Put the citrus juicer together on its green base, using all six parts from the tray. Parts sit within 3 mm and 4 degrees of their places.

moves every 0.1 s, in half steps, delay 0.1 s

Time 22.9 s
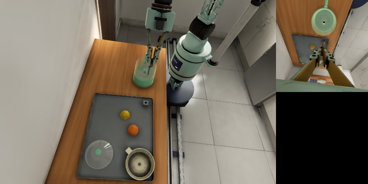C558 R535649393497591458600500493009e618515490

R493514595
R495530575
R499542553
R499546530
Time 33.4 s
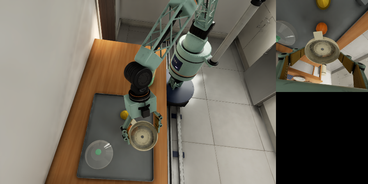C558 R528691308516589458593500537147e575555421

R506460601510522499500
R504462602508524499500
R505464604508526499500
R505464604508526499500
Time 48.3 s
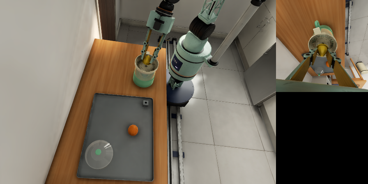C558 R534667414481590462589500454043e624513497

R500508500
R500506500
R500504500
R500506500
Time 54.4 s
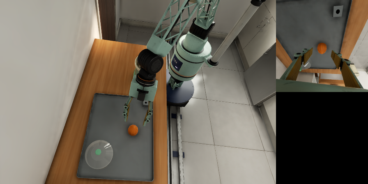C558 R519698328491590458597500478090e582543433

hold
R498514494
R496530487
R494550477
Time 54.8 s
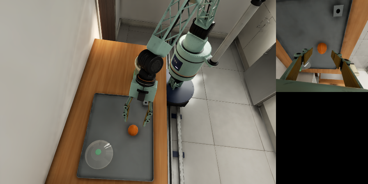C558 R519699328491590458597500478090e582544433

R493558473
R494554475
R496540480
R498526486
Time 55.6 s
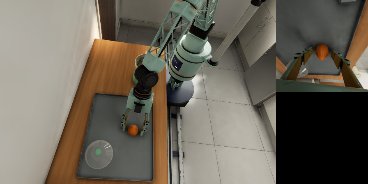C558 R517714320491590458597500478090e576554422

R500500500498500501462
hold
hold
hold
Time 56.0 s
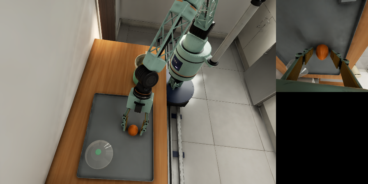C558 R517714320490590458597500478077e576554422

hold
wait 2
R500500500500500500492
hold
hold
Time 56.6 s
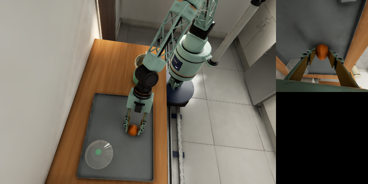C558 R517714320490590458597500478057e576554422

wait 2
R501486502
R502470506
R503448522
R507436540502502499500
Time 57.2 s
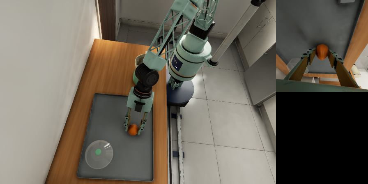C558 R518711321490590457597500478057e577552424

R511430559
R514432575502504499500
R513438584502506499500
R515440590504506499500
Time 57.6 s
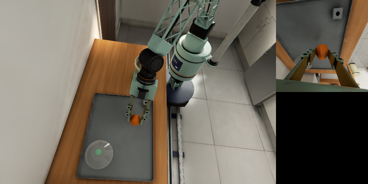C558 R520697332489590457597500476057e583541436

R516444592503506497500
R516446592503508497500
R516448594504508499500
R516450594506508498500
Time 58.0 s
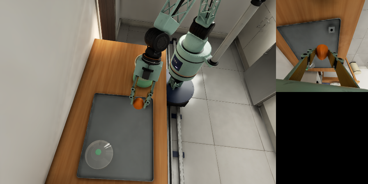C558 R523683354487589457595500470057e595528458

R515452596504510499500
R517454596504510499500
R517454596504510499500
R517456596504508499500
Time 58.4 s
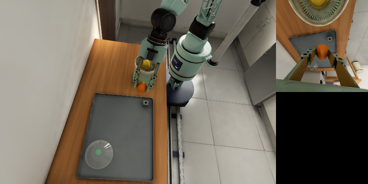C558 R527673374483589458593500463057e606520475

R516458598504508499500
R516460600504506499500
R517464602504506499500
R516468598
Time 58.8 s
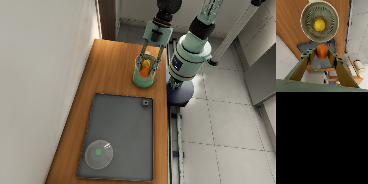C558 R530665392482589459591500459057e616516487

R514478588
R511490572506502498500
R507506546
R505516528
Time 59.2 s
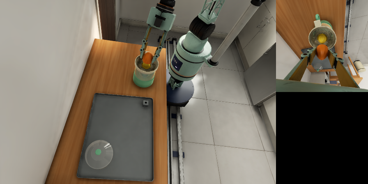C558 R533659410481589459591500458057e627513499

R500518513
R499512504
R500506500
hold
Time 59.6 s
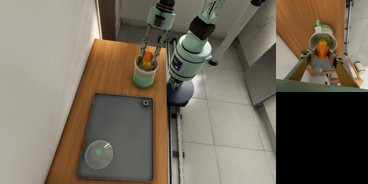C558 R534662414481590461590500457057e627513499

hold
hold
R501510502499500498500
R499518503497500499500
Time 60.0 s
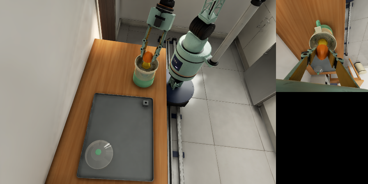C558 R534663414481590461590500457057e627513499

R498524501
R500524500
R498530501
R500536500
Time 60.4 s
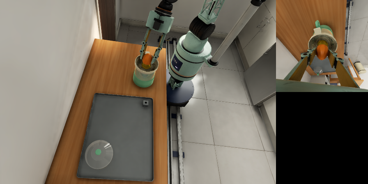C558 R534668414482590460590499457057e624514497

R500532500
R500524500
R501518502
R501516502
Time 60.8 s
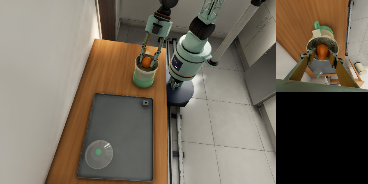C558 R534674414482590460590499457057e619514494

R500512500
R500508500
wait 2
R500504500500500500517
R500502500
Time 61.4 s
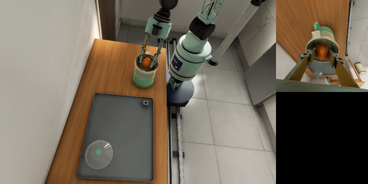C558 R534676414482590460590500457057e618515493

hold
hold
hold
hold
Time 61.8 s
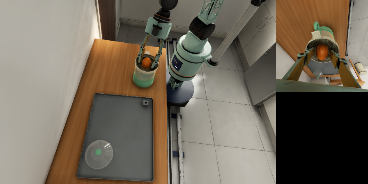C558 R534676414482590460590500457074e617515493

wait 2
R500486500
R499472498
R498464494
R492468484
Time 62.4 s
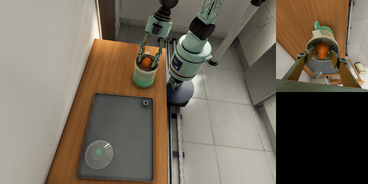C558 R534673414481590460590500457074e619514494

R481474462
R472482442
R461490420500498500500
R457494409
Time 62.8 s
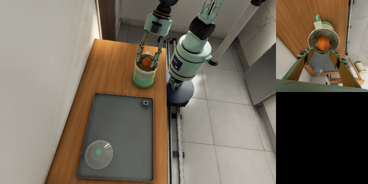C558 R530668407482590461590500457074e619515493

R455502401498498501500
R455504401496496501488
R453504402
R455506401494496502500
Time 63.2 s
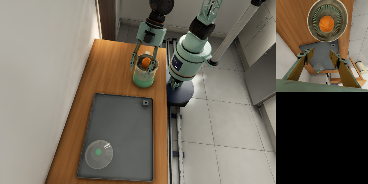C558 R521667387483591462591500459074e607519480

R455508401494494502500
R452510400494494502500
R454512399494494502500
R455512401494494502500
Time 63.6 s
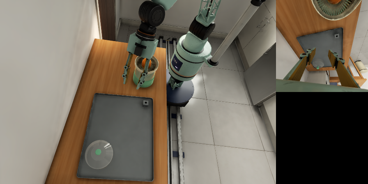C558 R511669366484591461592499462062e595525466

R455514401
R455514401493496504500
R454516399493494504500
R453516402492494503500
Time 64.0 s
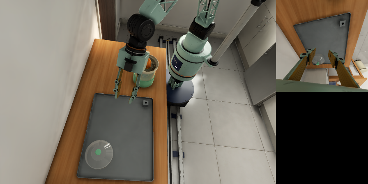C558 R501672346486590460594499465062e584534451

R455520401494494502500
R455518401
R454522399495496504500
R455524403493496504500
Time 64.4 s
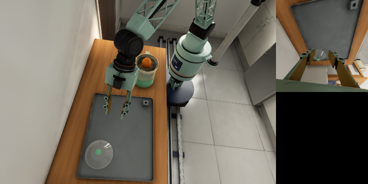C558 R491676325487590459595499469062e574546437

R455528403
R458530404492498503500
R459536408
R465540421
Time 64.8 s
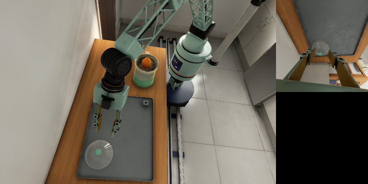C558 R482681305488590458596499471062e564560422

R476538440
R485534461
R491524480
R497514491
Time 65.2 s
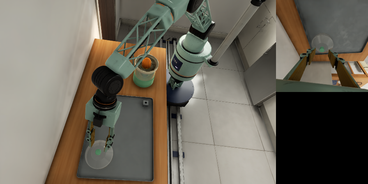C558 R476689292488590457596499472062e559573412

R499504498
hold
hold
hold
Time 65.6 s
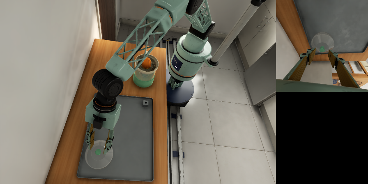C558 R476691290487589456596500472062e558574412

R499510496
R499520492
R498526488
R496522489
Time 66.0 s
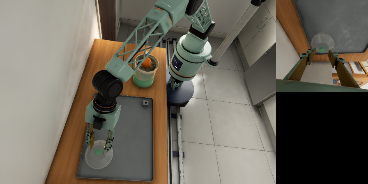C558 R475693290487589455596500472062e558575411

R497516491
R497516492
hold
hold
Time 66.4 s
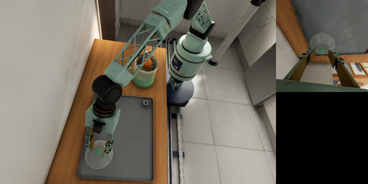C558 R475697288487589456596500472062e557578409

hold
R500500500501498502460
R500502500501498502460
R500500500500500500460
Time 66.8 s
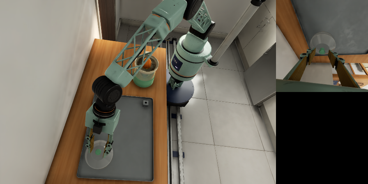C558 R475698288487589455596500472062e557578409

R500500500500500500469
R500500500500500500500
hold
hold
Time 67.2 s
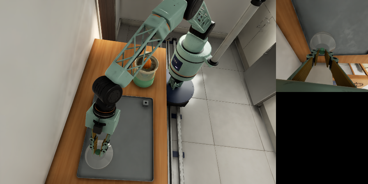C558 R475698287487589455596500472027e557578409

hold
R500486500500500500490
R501468502
R504444513
R511428526
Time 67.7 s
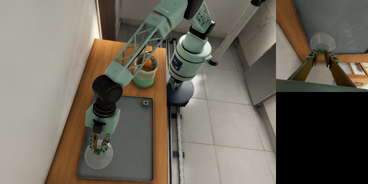C558 R475695288487588455596500472026e557577409

R521420546
R531422561501502497500
R535432575503502497500
R540438582
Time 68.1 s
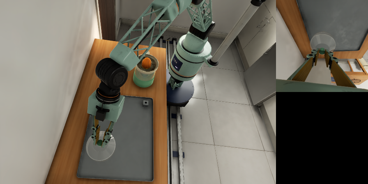C558 R479679296486588454596501471026e563564419

R541446585505502496500
R542448587
R542452589505502496500
R543456591507504496500
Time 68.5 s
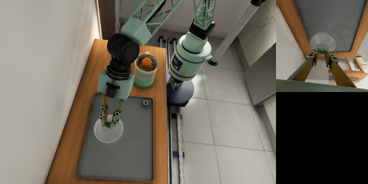C558 R487667314485588455595500470026e573548433

R543458593
R543460593508504497500
R543462593508504497500
R545464592507504496500
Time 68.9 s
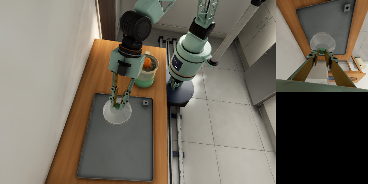C558 R496658334484589457594500467026e584535449

R543466593507504496500
R543468593507504496500
R544470595
R545472597506504498500
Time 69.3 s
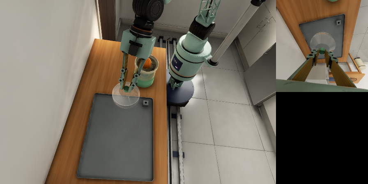C558 R506651354484590459593500464026e596525464

R545474597505504496500
R546474594507504496500
R545478597
R545480599508502497500
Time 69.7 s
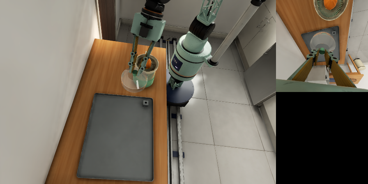C558 R515645374483590461592500461026e609518479

R545484599506504498500
R545488599
R545494599505502496500
R543502593
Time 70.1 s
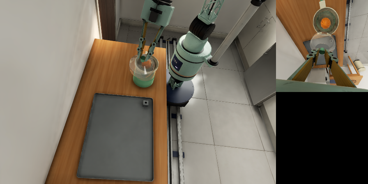C558 R525641395482591462591500459026e623514494

R536516577
R526528559506500498500
R516538535
R508538518
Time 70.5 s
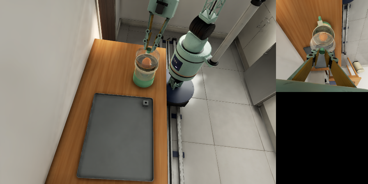C558 R533644412483591463591500458026e633512503

R502530506
R501518502
hold
hold
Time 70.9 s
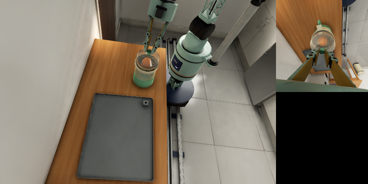C558 R534650414484592464591500458026e631513502

hold
R500502500
R500508500
R500510500
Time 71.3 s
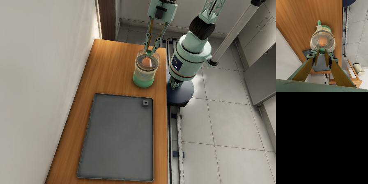C558 R534651414484592464591500458026e631513502

R500510500
R500508500501500502500
R497508499
R499508498
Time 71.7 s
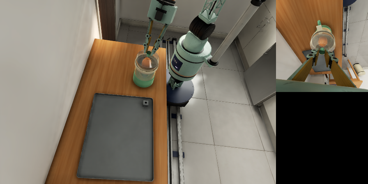C558 R534653414483592464591501458026e630513501

R499508498
R500508500
R500506500
R501506502496500501500
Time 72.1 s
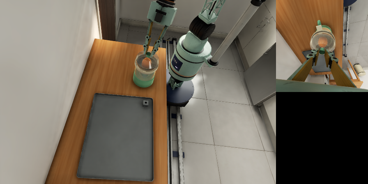C558 R534655414483592465591501458026e629513501

R501506504492500503500
R503506508491500503500
R505506509491500505500
R503504509493500504500
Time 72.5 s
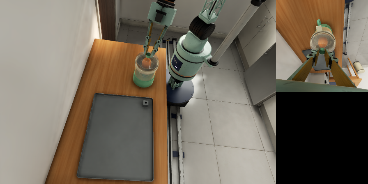C558 R534656414481590460591500459026e630513502

R501504504
hold
R500504500
hold
